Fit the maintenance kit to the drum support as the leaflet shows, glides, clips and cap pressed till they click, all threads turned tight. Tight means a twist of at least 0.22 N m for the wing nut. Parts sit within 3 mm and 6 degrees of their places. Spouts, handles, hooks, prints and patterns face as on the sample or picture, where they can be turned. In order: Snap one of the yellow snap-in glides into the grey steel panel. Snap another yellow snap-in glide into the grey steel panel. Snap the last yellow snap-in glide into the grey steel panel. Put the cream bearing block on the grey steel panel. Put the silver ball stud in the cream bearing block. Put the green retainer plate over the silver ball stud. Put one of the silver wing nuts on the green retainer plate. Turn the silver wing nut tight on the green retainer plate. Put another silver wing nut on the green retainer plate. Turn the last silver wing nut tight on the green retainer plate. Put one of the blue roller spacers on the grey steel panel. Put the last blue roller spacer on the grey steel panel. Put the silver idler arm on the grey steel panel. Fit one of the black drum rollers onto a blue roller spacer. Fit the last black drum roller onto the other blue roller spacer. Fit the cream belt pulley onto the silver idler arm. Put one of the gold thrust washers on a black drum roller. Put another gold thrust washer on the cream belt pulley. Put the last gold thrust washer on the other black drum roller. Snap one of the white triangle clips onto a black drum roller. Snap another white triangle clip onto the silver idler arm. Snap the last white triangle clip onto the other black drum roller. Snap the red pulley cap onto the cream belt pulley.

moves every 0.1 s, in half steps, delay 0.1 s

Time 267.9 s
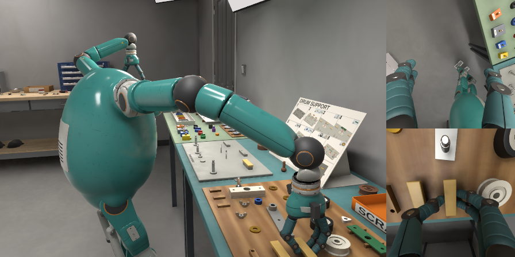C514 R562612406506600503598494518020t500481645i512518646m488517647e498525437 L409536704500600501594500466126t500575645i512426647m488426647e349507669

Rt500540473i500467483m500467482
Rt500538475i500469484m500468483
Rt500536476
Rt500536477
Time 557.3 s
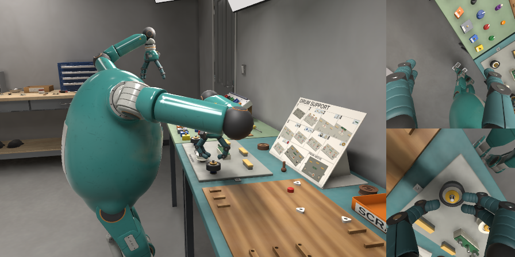C514 R518599532506600498413506548036t500473629i512527631m488526630e529549460 L442531689506600502586496450126t500575645i512426647m488426647e376508666

R569464416500498502500t500505500i500494499m500496500
R578486403500498504500i500494499m500495500
R580498401500498504500t500500499i500498499m500499499
R580502403500498502500t500506497i500494498m500494498
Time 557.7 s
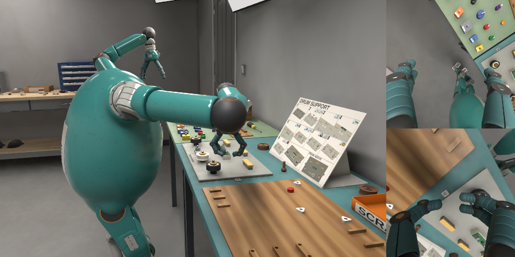C514 R532593513503600499412504547028t500477629i512522631m488522630e521539442 L442531689506600502586496450126t500575645i512426647m488426647e376508666

R580502403500498502500t500501500i500498500m500499500
R580500401500498502500t500505498i500494498m500494498
R580500399500496502500t500498501i500501501m500501501
R580500401t500499501
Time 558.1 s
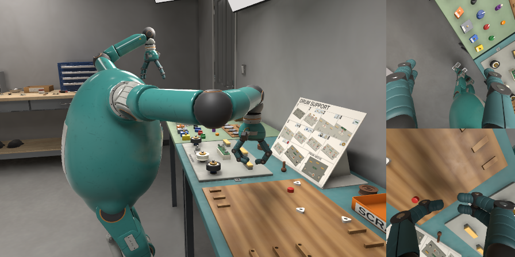C514 R549593492501600500411501546021t500480628i512518629m488519629e510533429 L442531689506600502586496450126t500575645i512426647m488426647e376508666

R582500401500498500500
R582500401500498500500
R580508401500496502500
R578516403
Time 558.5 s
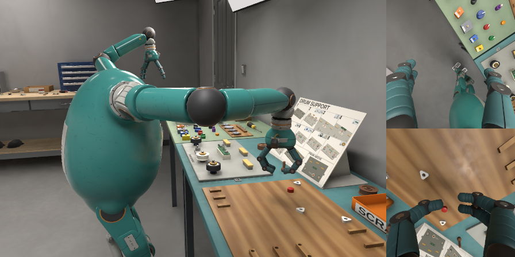C514 R567593470500600500410499544025t500479629i512520630m488520630e506531425 L442531689506600502586496450126t500575645i512426647m488426647e376508666

R558542427500498502500e515518513
R536568457
R517570483
R503556494
